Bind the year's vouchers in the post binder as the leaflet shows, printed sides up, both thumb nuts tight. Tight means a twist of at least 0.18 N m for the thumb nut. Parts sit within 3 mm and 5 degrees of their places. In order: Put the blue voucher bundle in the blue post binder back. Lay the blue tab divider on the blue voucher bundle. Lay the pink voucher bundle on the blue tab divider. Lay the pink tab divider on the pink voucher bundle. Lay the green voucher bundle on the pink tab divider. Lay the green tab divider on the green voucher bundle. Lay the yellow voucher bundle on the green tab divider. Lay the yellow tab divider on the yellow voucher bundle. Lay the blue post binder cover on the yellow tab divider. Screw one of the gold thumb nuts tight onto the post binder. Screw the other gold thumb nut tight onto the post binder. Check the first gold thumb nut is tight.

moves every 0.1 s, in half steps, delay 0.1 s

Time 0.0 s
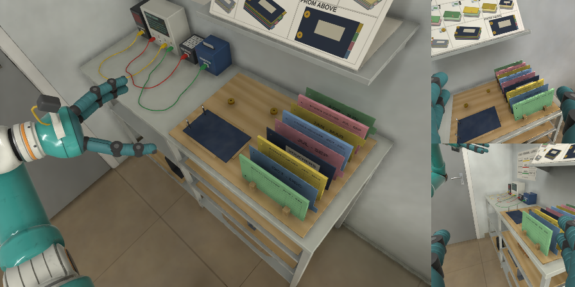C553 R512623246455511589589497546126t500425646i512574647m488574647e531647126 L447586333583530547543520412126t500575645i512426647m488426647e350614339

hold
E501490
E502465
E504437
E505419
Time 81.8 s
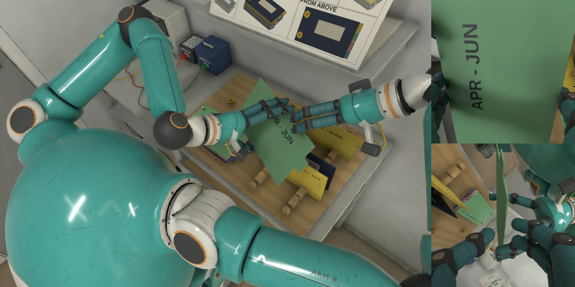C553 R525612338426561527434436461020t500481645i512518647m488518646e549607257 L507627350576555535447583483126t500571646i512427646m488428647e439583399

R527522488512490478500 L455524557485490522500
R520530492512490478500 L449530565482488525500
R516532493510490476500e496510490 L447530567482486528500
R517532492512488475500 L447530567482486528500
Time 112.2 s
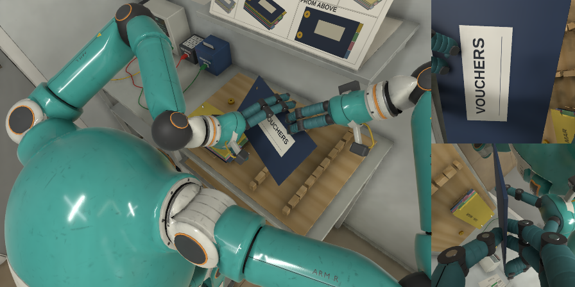C553 R520614340425560526435434462000t500494645i512507646m488507646e550609258 L507626347573559535444581481126t500592635i512409636m488409635e439580397

L507502507504496493500t500488508i500512508m500512508
L504500504504496493500t500489507i500512507m500512507
Lt500490505i500511505m500511505
Li500502501m500503501
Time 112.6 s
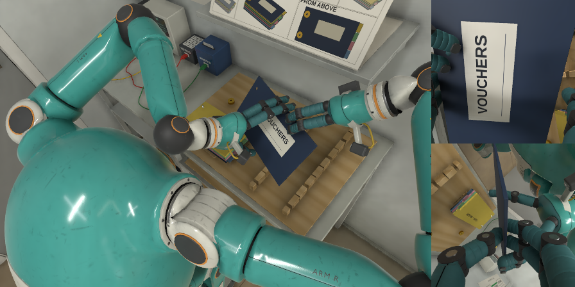C553 R520614340425560526435434462000t500494645i512507646m488507646e550609258 L508626348575555538448584482126t500579643i512422644m488422644e440580396

Lt500497501i500503501m500502501
Lt500487504i500512504m500511504
Lt500474505i500523506m500522506
Lt500473505i500524506m500523506
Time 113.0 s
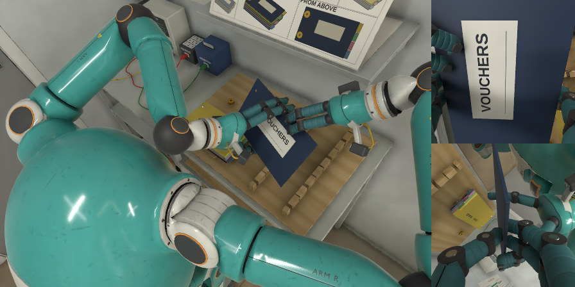C553 R520614340425560526435434462000t500494645i512507646m488507646e550609258 L508626348575554538448584482126t500570647i512425645m488426646e440580396

Lt500476504i500528506m500527506
Lt500481504i500521506m500520505
Lt500489503i500515505m500514504
Lt500496501i500509503m500508502
Lt500497501i500508503m500507502
Rt500523487i500481490m500481490 Lm500506502
Rt500508496i500493497m500493497 Li500507502
Rt500499500i500501500m500501500 Lt500496501m500505502
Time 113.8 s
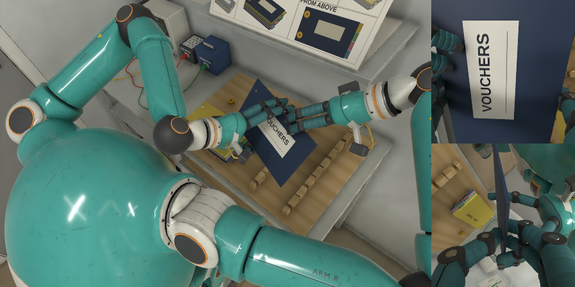C553 R520614340425560526435434462000t500493645i512507646m488507647e550609258 L508626348575554538448584482126t500571646i512426646m488427646e440580396

Rt500498500i500502500m500502500
Rt500497500i500503500m500503500 Li500506502
Rt500497499i500504499m500504499 Lt500496502i500505502m500504501
Rt500490500i500509500m500508500 Li500504502m500503501
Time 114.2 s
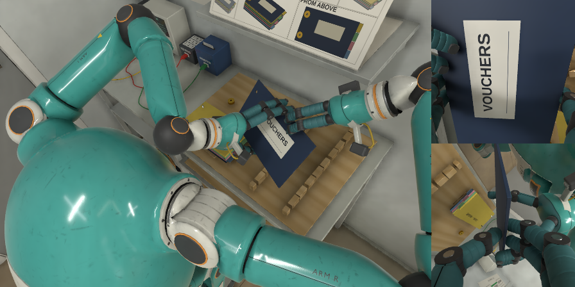C553 R520614340424560526435434462003t500490646i512510646m488510647e550609258 L508626348575555538448584482126t500572645i512427646m488428646e440580396

Ri500507500 Lt500496502
Rt500494500 Lt500494502
Ri500502500 Lt500490503i500506502m500504502
Rm500501500 Lt500488503i500507502m500506502
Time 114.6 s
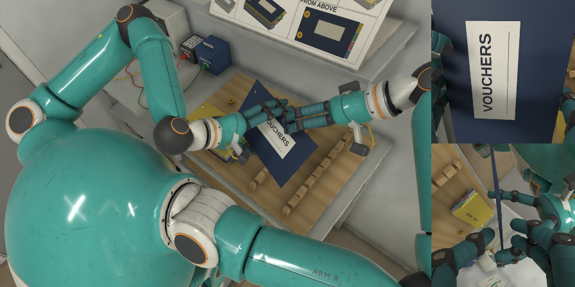C553 R520614340424560526435434462019t500481645i512517646m488517647e550609258 L508626348575555538448584482126t500573646i512427646m488428646e440580396

hold
R501500499 Lt500491503m500507502
R504498499 Lt500492503
R509494497 L497502503500500503500
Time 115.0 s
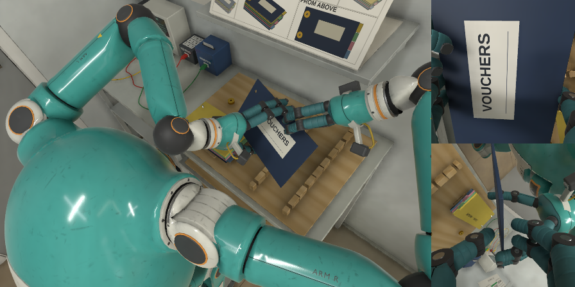C553 R520614340424560526435434462020t500481645i512518646m488518647e550609258 L508626348575555538448584482126t500571646i512427646m488428646e440580396

R511490495 L487508518496498507500t500493503i500506502m500505502
R513488493 L474514533490494512500
R514488492 L459522556485490519500t500491503
R516486490 L446530571481488526500t500488503i500508502m500507502
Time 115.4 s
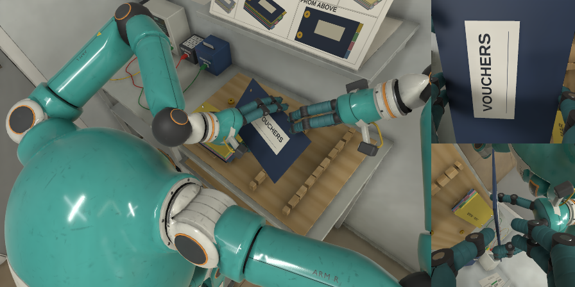C553 R523612338424560526435434462020t500481645i512518646m488518647e550609258 L504629353570561537443579477126t500572646i512427646m488428646e438581399

R514488489 L442534578478486529500t500486504i500509503m500509503
R514490489 L442534578479486531500i500510503
R514490486 L442534578479486531500t500489503
R513490485 L442534578479486531500i500510503m500509502
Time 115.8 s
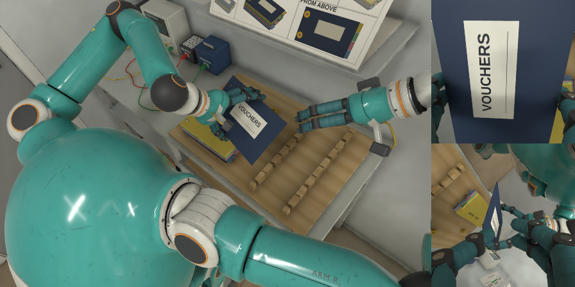C553 R526609336424560526435434462020t500481645i512518646m488518647e550609258 L491636369551580532431560460126t500571647i512427646m488427646e426586414

R510490485 L442534578478486529500
R509492483 L444536578478488529500
R510492482 L444548575479488531500t500490503i500508503m500507503
R510492482 L449562568481486529500t500492502i500507502m500506502
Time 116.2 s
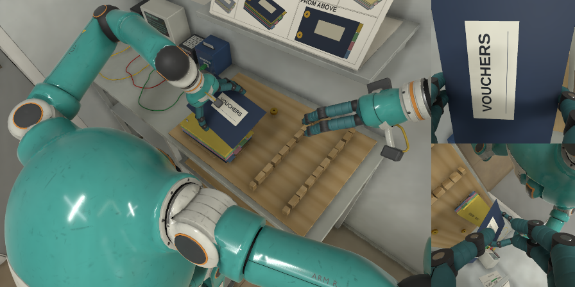C553 R529607332425560527435434462020t500481645i512518646m488518647e549610257 L478645386529593522425536445126t500571646i512427646m488428646e411593426

R509494480 L458578557481488526500t500493502i500506502m500505502
R508494479 L465590544484488524500
R506494480 L472598532487490521500
R506496480 L478598526488492517500
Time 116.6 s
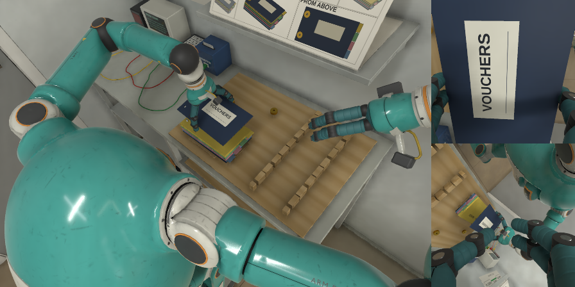C553 R530606328425560527434434462020t500481645i512518646m488518647e549612256 L468663397509599511425514435126t500571646i512427646m488427646e401604432

R506496486 L484578518490494512500t500493502i500505502m500505501
R504498490 L490550510494496508500t500494502m500504501
L496524504
L499508501
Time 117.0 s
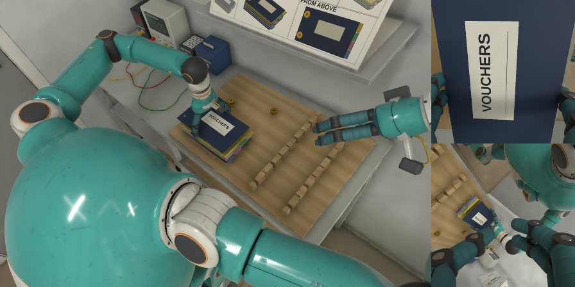C553 R531605325425560526435434462020t500481645i512518646m488518647e549613255 L465677400500600504427503431126t500571646i512426646m488427646e399614433

hold
Lt500495502
hold
L503502500494500494500
L506506500492500488500t500493502
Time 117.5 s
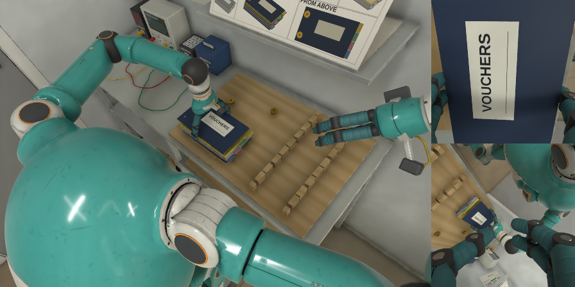C553 R531605325425560526435434462020t500481645i512518646m488518647e549613255 L465678400500600505427503431126t500572646i512426646m488427646e399614433

L504510502t500491503i500506502m500505502
L500510500m500506502
L501510499t500492502
L500508500i500507502
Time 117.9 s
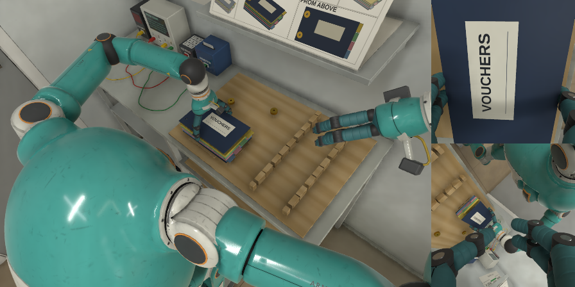C553 R531605325425560526435434462020t500481645i512518646m488518647e549613255 L466680400505600501427504431126t500571646i512426646m488427646e396617433

L500504500t500492502
L500502500
Lt500493502i500505502
Lt500494502m500505502
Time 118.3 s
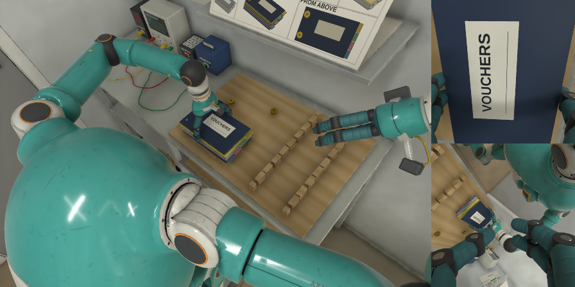C553 R531605325425560526435434462020t500481645i512518646m488518647e549613255 L466681400505600501427504431126t500571646i512427646m488427646e396617433

Lt500496501i500503501m500503501
L500504500t500499500i500501500m500501500
L500508500t500501500i500499500m500499500
Lt500502500i500498500m500498500
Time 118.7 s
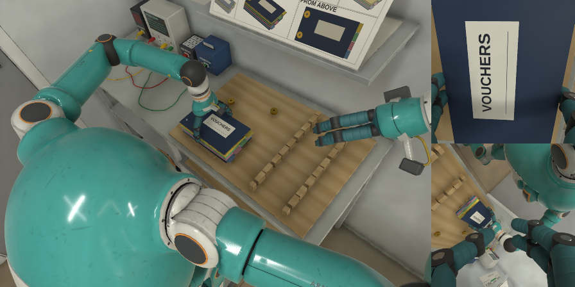C553 R531605325425560526435434462020t500481645i512518646m488518647e549613255 L466681400505600501427504431126t500572646i512426645m488427646e396617433

L500500500t500503500i500497500m500497500
L500488500t500504499i500496499m500496499
L500476500t500510494i500491495m500491495
L500462500i500493495
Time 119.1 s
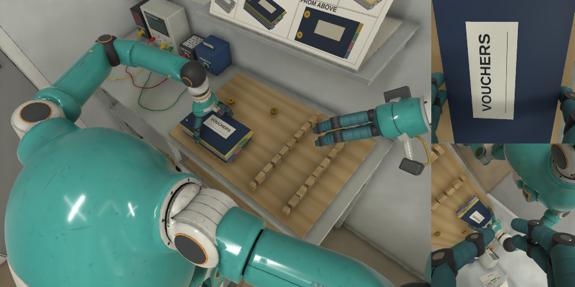C553 R531605325425560526435434462020t500481645i512518646m488518647e549613255 L466681400505600501427504431126t500575645i512422645m488423645e396617433

L500458500t500507496i500495497
L500472500
hold
Li500501500
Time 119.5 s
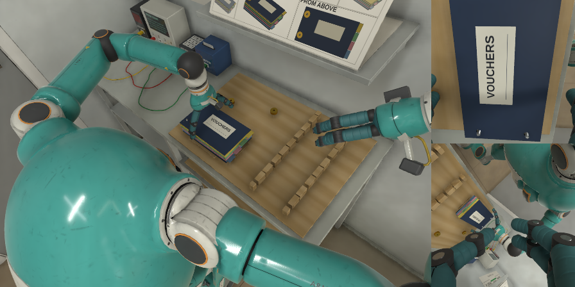C553 R531605325425560526435434462020t500481645i512518646m488518647e549613255 L466674400505600501427505431126t500584640i512415641m488416641e396613434

R500498500
Lm500501500 B500500499
B499500490
B499500474
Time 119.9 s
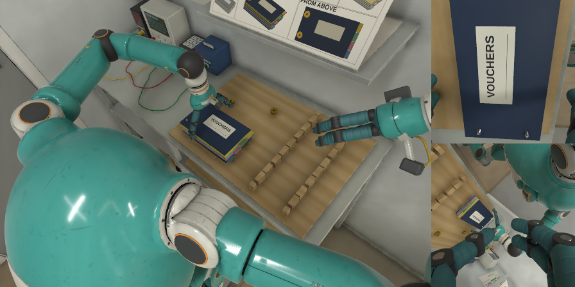C553 R532605325425560527434434463020t500481645i512518646m488518647e549613255 L466674400505600501427504432126t500585640i512416641m488416640e396613434

B498500457
B497501444
B496501436
B496501436
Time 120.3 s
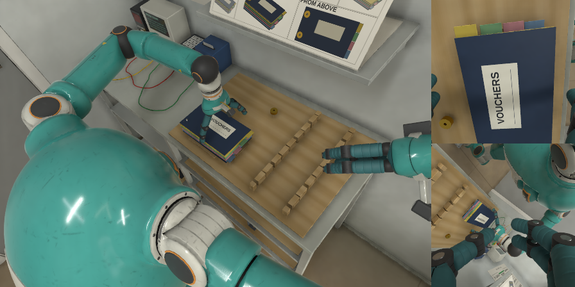C553 R532605308429560537430434472020t500481645i512518646m488518647e541613240 L478674392505600500419504442126t500585640i512416641m488417640e410613434

B497500443
B498500455
B499500472
hold
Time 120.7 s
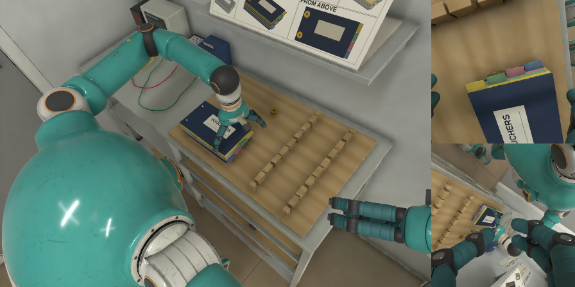C553 R530605289436560548426434483020t500481645i512518646m488518647e527613218 L489674380505600500410504456126t500585640i512416641m488417640e431613432

R499500502 L499500502
hold
hold
hold
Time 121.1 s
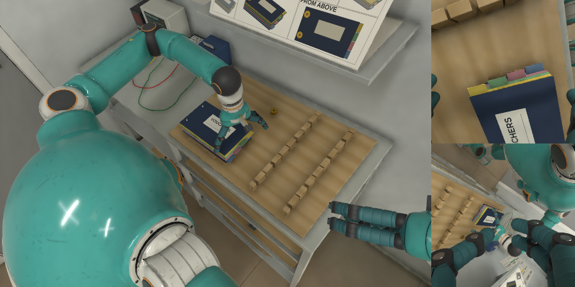C553 R530605288436560548426434484020t500481645i512518646m488518647e525613216 L490674380505600500410504456126t500585640i512416641m488417640e433613432

E504500
E522500
E553500
E587500
E615500
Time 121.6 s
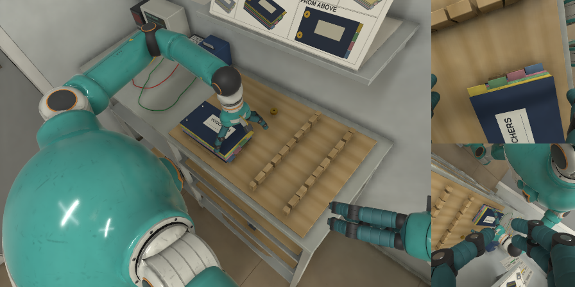C553 R530605288436560548426434484020t500481645i512518646m488518647e525613216 L490674380505600499410504456126t500585640i512416641m488417640e433613432

E630500
E629500
E613500
E583500
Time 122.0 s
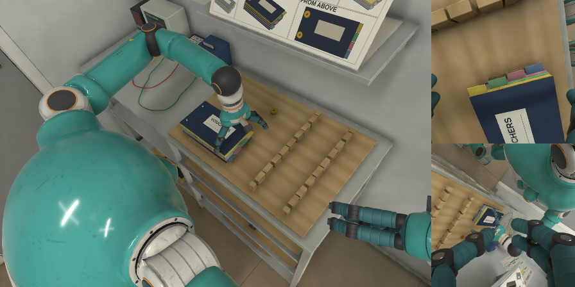C553 R529605288436560548426434484020t500481645i512518646m488518647e525613216 L490674380505600499410504456126t500585640i512416641m488417640e433613432

hold
hold
hold
hold
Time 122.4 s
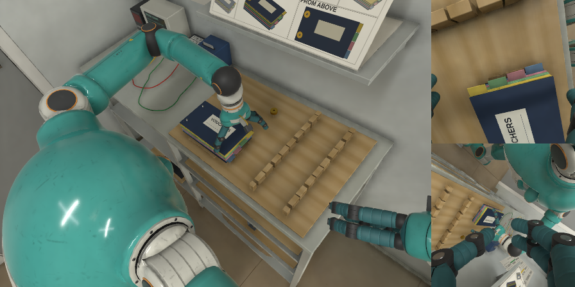C553 R529605288436560548426434484020t500481645i512518646m488518647e525613216 L490674380505600500410504456126t500585640i512416641m488417640e433613432

hold
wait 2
L498500513499480506500t500492504i500506504m500504503
L497500527500456510500t500487506i500511506m500510506
L496500543499430508500t500488505i500512505m500510506
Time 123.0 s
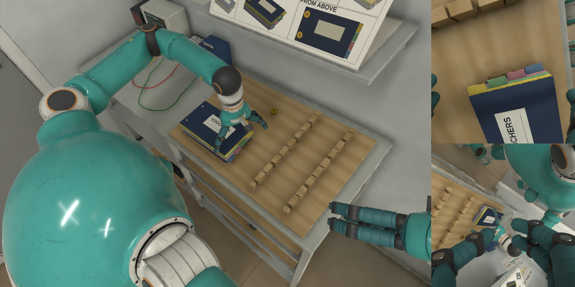C553 R529605288436560548426434484020t500481645i512518646m488518647e525613216 L489674381503600500413503451126t500583641i512417641m488417641e433613432

L494500554499412504500t500492502i500512503m500511504
L491500561500404500500i500511501m500511501
L491500561500402500500t500498500i500513500m500513500
L493500560500402500500t500497500i500512500m500511500
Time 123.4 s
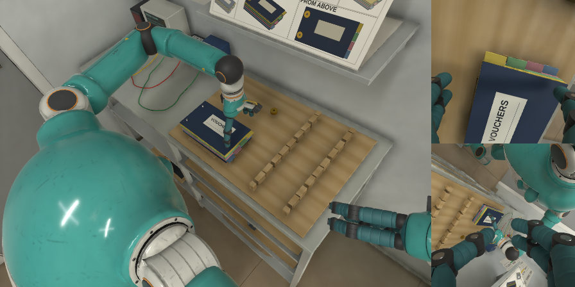C553 R530605288436560548426434484020t500481645i512518646m488518647e525613216 L488674391500600500456500410122t500571645i512433647m488431647e427613435

L493500560500402500500t500491500i500512500m500512500
L491500561500402500500t500490500i500512500m500512500
L491500561500402500500t500490500i500512500m500512500e470492512
L492502558500402500500t500491500i500512500m500512500e470492512
